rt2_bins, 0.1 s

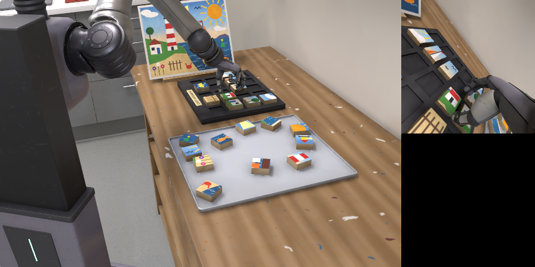R 465 -349 66, 0 0 -100, 53 -85 0, 47, tips 13 9 104, 20 68 105, 6 69 105, -8 36 48. Base. Camera -721 -599 610, 83 25 -51, 26 -96 -5

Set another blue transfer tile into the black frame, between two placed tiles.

0 111 116 129 128 128 130 108 128 128 128 128 128 128 128 128 128 128 128 129 128 128 128
